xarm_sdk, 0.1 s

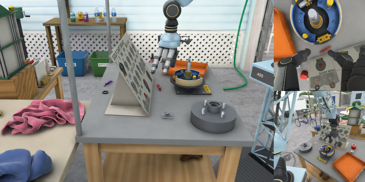R 525 -311 118, -1 0 -100, 80 60 -1, 55, tips 0 -41 176, 30 125 156, 0 38 178, -30 124 157. Base. Camera 1135 708 555, -35 -83 -44, -92 39 -1
arm.set_servo_cartesian([525.3, -311.2, 118.2, -179.7, -0.5, 126.6])
arm.set_gripper_position(309)
arm.move_thumb(0.0, -40.5, 176.1)
arm.move_index(30.3, 125.1, 156.4)
arm.move_middle(0.0, 38.2, 178.0)
arm.move_ring(-30.3, 124.5, 157.3)
base.move(0.0, 0.0, 0.0)

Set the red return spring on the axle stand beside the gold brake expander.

arm.set_servo_cartesian([543.4, -314.9, 109.0, -179.9, 0.0, 136.1])
arm.set_gripper_position(310)
arm.move_thumb(0.0, -40.8, 176.1)
arm.move_index(30.3, 125.1, 156.5)
arm.move_middle(0.0, 38.2, 177.9)
arm.move_ring(-30.3, 124.7, 157.2)
base.move(0.1, 0.0, 0.0)
